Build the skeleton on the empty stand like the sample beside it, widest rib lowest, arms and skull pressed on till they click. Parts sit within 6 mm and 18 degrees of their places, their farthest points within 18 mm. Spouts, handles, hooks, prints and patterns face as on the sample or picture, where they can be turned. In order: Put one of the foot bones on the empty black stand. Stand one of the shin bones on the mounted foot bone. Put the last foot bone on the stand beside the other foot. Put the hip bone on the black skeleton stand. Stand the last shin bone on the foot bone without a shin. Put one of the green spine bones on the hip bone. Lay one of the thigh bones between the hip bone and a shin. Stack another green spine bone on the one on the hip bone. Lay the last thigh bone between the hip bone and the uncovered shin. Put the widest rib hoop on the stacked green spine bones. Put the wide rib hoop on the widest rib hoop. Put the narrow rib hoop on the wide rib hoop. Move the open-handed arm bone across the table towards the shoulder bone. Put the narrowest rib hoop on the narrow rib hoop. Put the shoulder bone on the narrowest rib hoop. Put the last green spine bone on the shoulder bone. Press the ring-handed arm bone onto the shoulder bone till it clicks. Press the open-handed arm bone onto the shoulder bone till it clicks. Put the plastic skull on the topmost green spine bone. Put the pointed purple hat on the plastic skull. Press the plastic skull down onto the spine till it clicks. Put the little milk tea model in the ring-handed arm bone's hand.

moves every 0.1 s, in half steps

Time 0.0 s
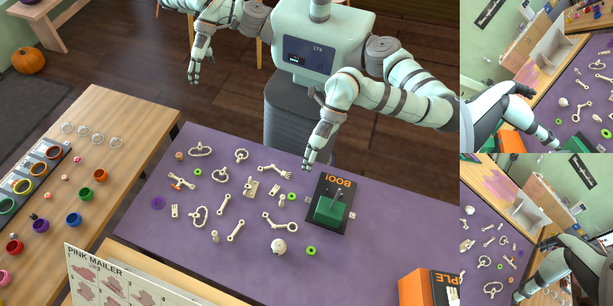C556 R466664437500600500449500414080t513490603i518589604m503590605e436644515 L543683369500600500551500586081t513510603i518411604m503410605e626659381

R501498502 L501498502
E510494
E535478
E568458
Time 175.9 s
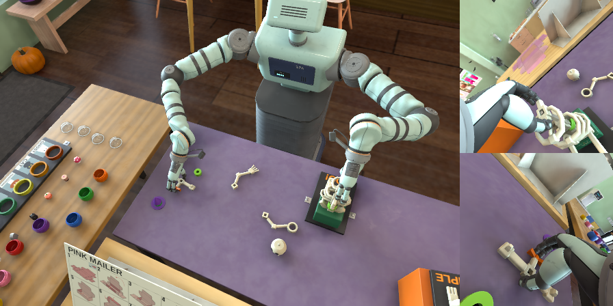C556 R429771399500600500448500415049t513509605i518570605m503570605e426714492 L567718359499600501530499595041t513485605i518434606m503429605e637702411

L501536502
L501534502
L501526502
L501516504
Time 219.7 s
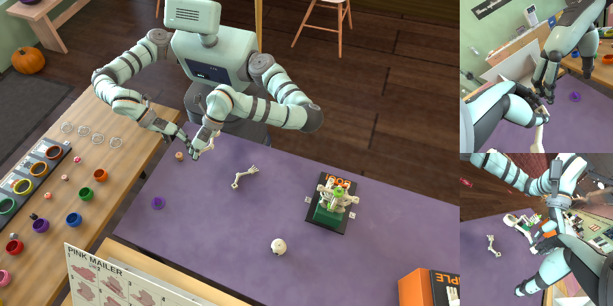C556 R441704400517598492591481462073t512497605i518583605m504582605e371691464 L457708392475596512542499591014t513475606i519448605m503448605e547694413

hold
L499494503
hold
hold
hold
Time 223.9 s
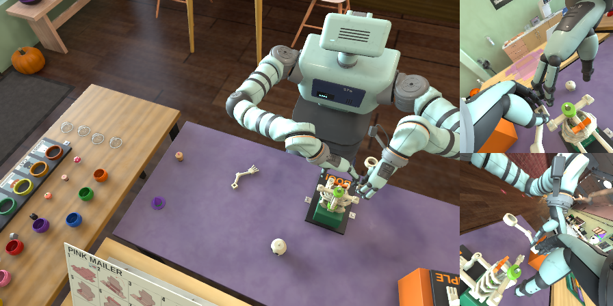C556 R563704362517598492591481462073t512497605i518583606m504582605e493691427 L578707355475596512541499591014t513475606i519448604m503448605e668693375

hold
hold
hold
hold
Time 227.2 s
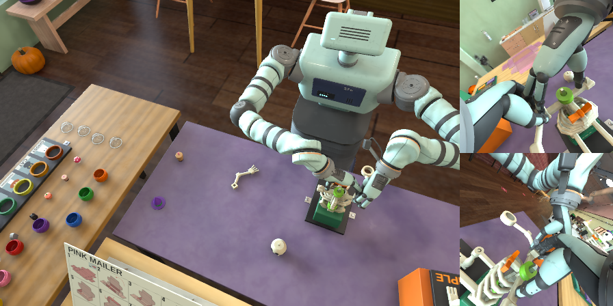C556 R568720360517598492591482462074t510496604i517582605m503584605e496700425 L579720355478597514540496592014t513475606i519448604m503448605e670699375

R500524500
Rt505501500
Rm500498501
Rt506501501
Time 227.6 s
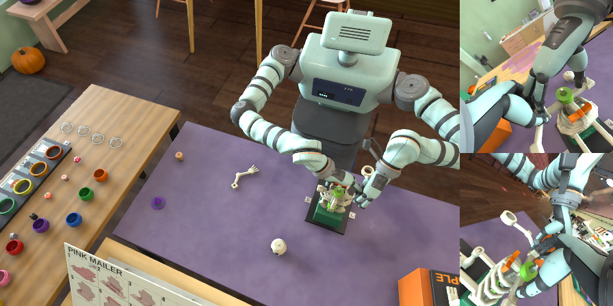C556 R569720360516598492591482462074t510496604i517582605m503584605e496700425 L579720355478597514540496592014t513475606i519448604m503448605e669699375

Ri501499500m500497501
R500526500t506501501
R500528500t507501501
hold
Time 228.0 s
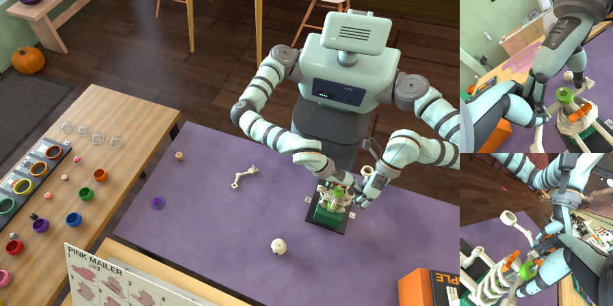C556 R569720360516598492591482463074t511496604i517582605m503583605e496700425 L579721355478597514540496592014t513475606i519448604m503447605e669699375

Rm500497501
Rt508501500
Ri502500500
Rt509501500 Lt501481494i499511496m500506498
R498518501i502501500 Lt500494499i500504499m500502500
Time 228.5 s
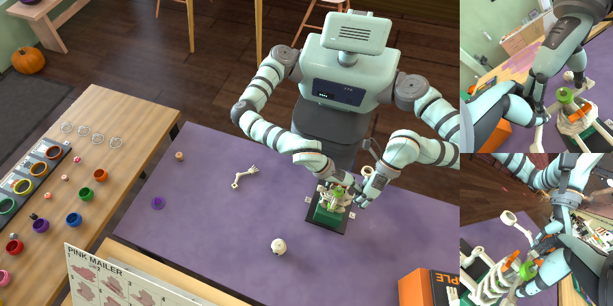C556 R568720360516598492591482463074t511496604i518582605m504583605e496700424 L579721355478597514540496592015t513475606i519448605m503447605e669699375

R499508503 Lt500501500i500499500m500499500
R501496502m500497501 Lt500501500i500499500
R501486504 L501494502t500501500i500498500m500498500
R498472507i500500501m500499501 L507482502t500501500i500498500m500498500
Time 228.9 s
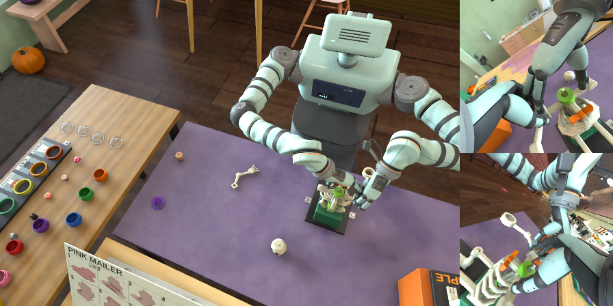C556 R568719359516598493591482463072t519497605i519583605m504581606e496700424 L579721354478597514540495592019t513478606i519446605m503445605e670699375

R491462510499502498500t497500500i499500500m500502500 L515474499499500498500t500506499i500494500m500495500
R478452515501510497500t494499500m500502499 L525478493494500489500t500508499i499492501m500493500
R462450519502520499500t494499500 L536486486489502483500t500505499m500495500
R445466525504528500500 L537496484486502480500i499498500
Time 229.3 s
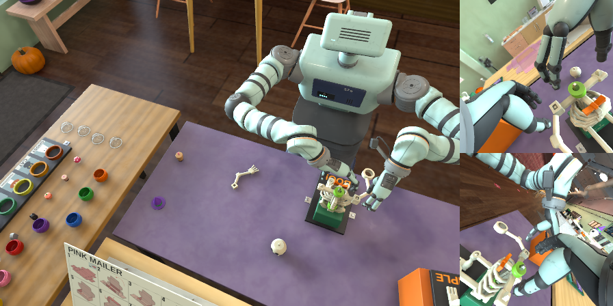C556 R562709363516598492586482453074t514496605i518583605m504582605e492694428 L586717352487599509540497591033t513484605i519438606m503439605e672695377

R434486529506532500500e442478545 L533502485485500478500t499499500m501500500
R432504530506534500500 L528504489487500482500t499499500
R438516528506534500500 L524504491491500486500
R447524524506532500500 L517502494495500491500
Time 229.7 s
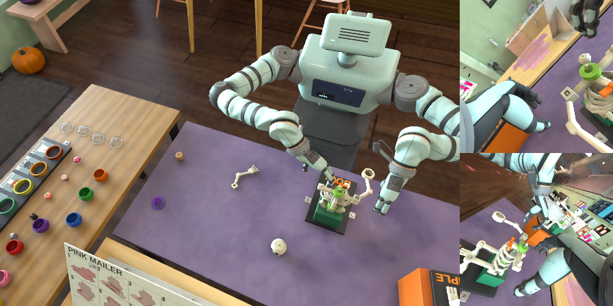C556 R548710368515599492571484431074t513496605i518583605m504582605e479690439 L593718348499600501540500592031t512483605i518439605m504439605e674694378

R453528522506532500500 L508500499
R455530522506534498500
R456528519506534498500
R458530518506534498500
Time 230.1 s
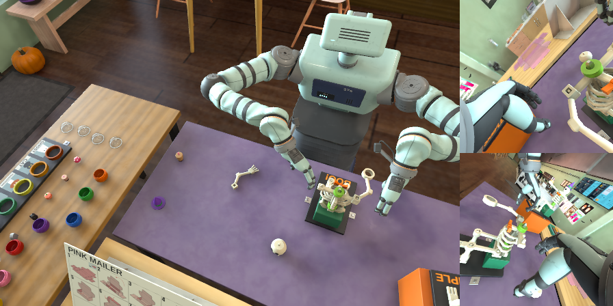C556 R539717372514599492553486416074t513496605i518583605m504582605e471690448 L593718348500600500540500592031t512483605i518439605m504439605e675694378

R460530519506534498500
R460528519506534498500
R462528519506534498500
R463528516505534496500
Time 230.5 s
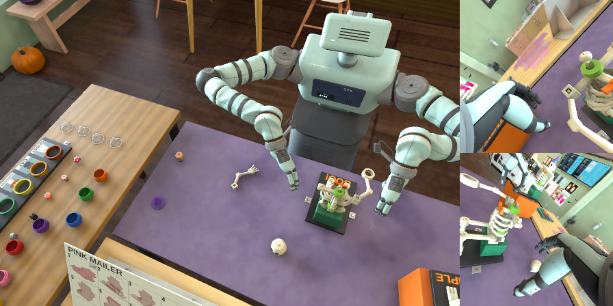C556 R529724376514599493526489404074t513496605i518583605m504582605e467690455 L593718348500600500540500592031t512483605i518439605m504439605e675694378

R461528517503534497500
R462528519503534497500
R464528518505534496500
R463528516505534496500
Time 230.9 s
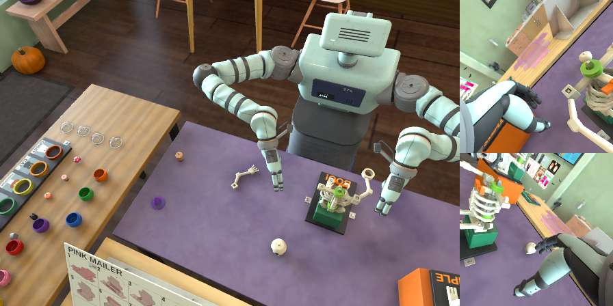C556 R521731380516598492499492400074t513496605i518583605m504582605e464690461 L593718348500600500540500592031t512483605i518439605m504439605e675694378

R462528519503534497500
R462528519502534495500
R462528519502534495500
R462530519502534495500
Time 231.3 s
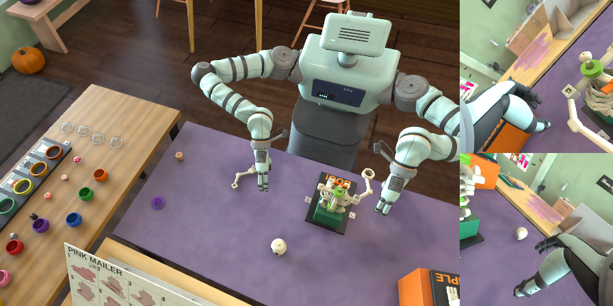C556 R514737383517598489476493403074t513496605i518583605m504582605e461692466 L593718348500600500540500592031t512483605i518439605m504439605e675694378

R460530519502534495500
R458532520502534495500
R456532519500534496500
R457536521500534496500
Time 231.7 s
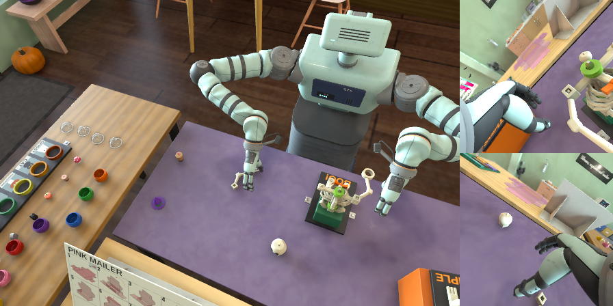C556 R504745387518597486452496413074t513496605i518583605m504582605e460694471 L593718348500600500540500592031t512483605i518439605m504439605e675694378

R455536522500534496500
R453538522500534496500
R450542526500534496500e496510517
R449544524499530496500
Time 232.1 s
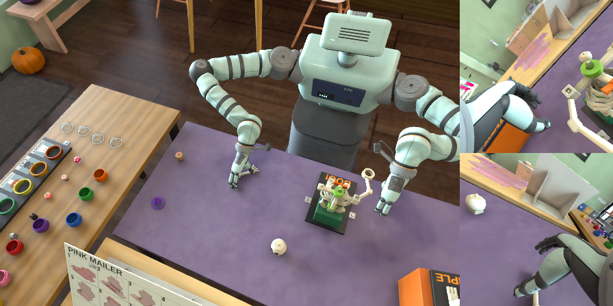C556 R493754391518597481430499428074t513496605i518583605m504582605e458696476 L593718348500600500540500592031t512483605i518439605m504439605e675694378

R453542522499526496500
R460538519501520497500
R473528513499512498500
R486516508
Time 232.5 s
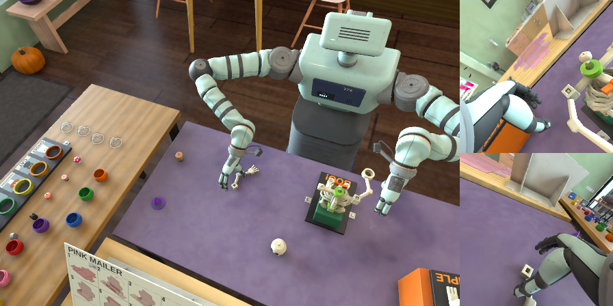C556 R484763395517596478420500440074t513496605i518583605m504582605e457699480 L593718348500600500540500592031t512483605i518439605m504439605e675694378

R495504504500502500500
hold
R503498501
hold
hold
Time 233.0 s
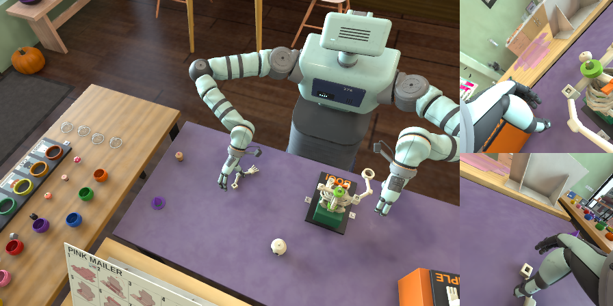C556 R484764395517596478420500440074t513496605i518583605m504582605e457700480 L593718348500600500540500592031t512483605i518439605m504439605e675694378

hold
hold
R503496501
R504496500
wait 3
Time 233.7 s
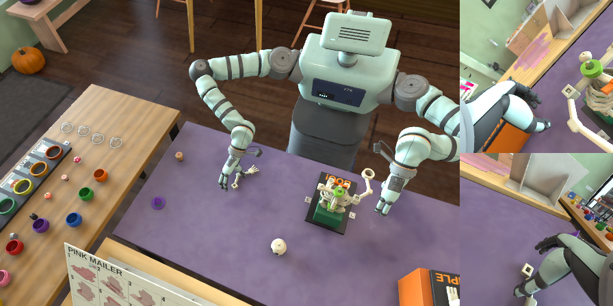C556 R484764395517596478420500440074t513496605i518583605m504582605e457700480 L593718348500600500540500592031t512483605i518439605m504439605e675694378

R500512500t500505500i500494500m500495500
R500526500t500510500i500489500m500489500
R499524503t500511500i500488500m500488500
R499518503499500503500t500511500i500488500m500488500
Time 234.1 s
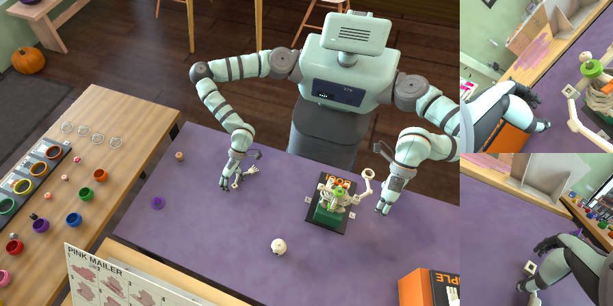C556 R484768395517596478420500440059t513503605i518574605m504575605e457702479 L593718348500600500540500592031t512483605i518439605m504439605e675694378

R501510502t500511500i500488500m500488500
R503504501500500500500t500510500i500488500m500488500
R501500502t500510500i500495500m500495500
Rt500508500i500495500m500495500
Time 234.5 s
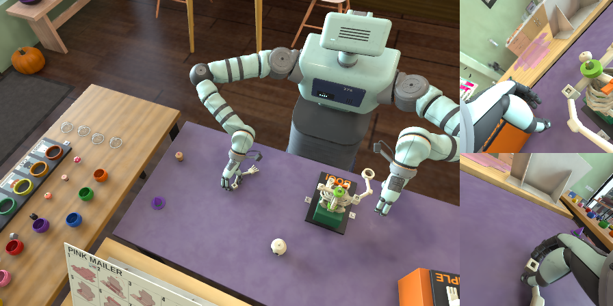C556 R484770395516596478420500440032t513515605i518560605m504561605e457703478 L593718348500600500540500592031t512483605i518439605m504439605e675694378

Rt500504500
Rt500502499m500499500
Rt501511497i499492498m500496499
Rt501520494i499487496m500493498
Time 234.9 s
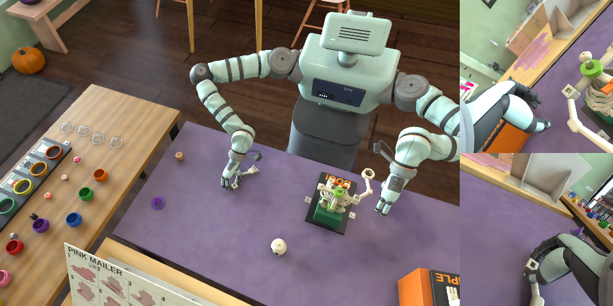C556 R484770395516596478420500440020t513523604i518555605m504558605e457703479 L593718348500600500540500592031t512483605i518439605m504439605e675694378

Rt502521492i499486495m500492497
Rt501512497i500491497m500496499
Rt501505499i500495499m500498500
Rt501503499i500496499m500499500
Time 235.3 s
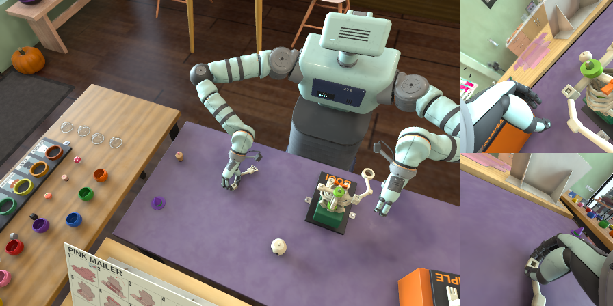C556 R484770395516596478420500440016t513526604i518554605m504555604e457703479 L593718348500600500540500592031t512483605i518439605m504439605e675694378

Rt501502500i500498500
Rt500501500m500501500
Rt500501500i500499500
Rt500499500
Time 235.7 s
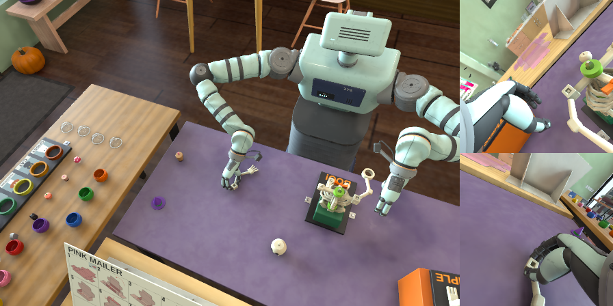C556 R484770395516596478420500440018t513524604i518554605m504556605e457703479 L593718348500600500540500592031t512483605i518439605m504439605e675694378

Ri499500500
Ri500499500m500499500
Rt500501500
hold
Rt500505501i500494500m500494501
